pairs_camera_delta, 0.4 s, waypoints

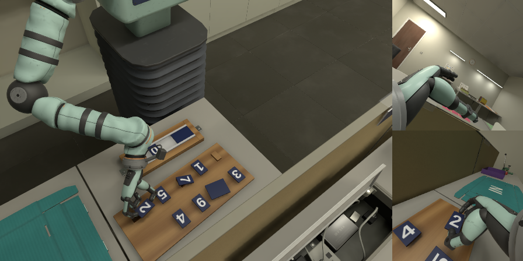R -135 209 783, 43 79 44, -65 61 -46, 27, tips 14 13 91, 13 67 91, 5 37 54. L 304 -355 658, -45 69 -56, -85 -16 50, 81, tips 13 10 103, 18 -89 104, 3 -89 105. Base. Camera 798, 0 -60 -80

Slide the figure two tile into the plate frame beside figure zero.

R: position x=-6 y=-31 z=+24 rotation rx=+0.0 ry=-10.6 rz=-13.8 grip=-15 thumb thumb_x=+0 thumb_y=+6 thumb_z=-1 index index_x=+1 index_y=-6 index_z=-1 middle middle_x=+0 middle_y=+1 middle_z=-1 | L: position x=+0 y=+0 z=+0 | base forward=+0 left=+0 turn_left=+0.0
